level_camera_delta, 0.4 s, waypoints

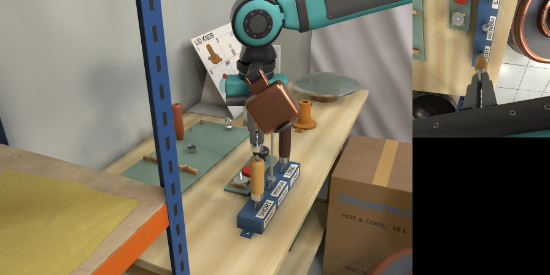R 78 345 698, 0 100 0, 99 0 -13, 4. Camera 545, -3 44 90, 100 6 0

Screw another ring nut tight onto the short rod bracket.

R500510501500500500496
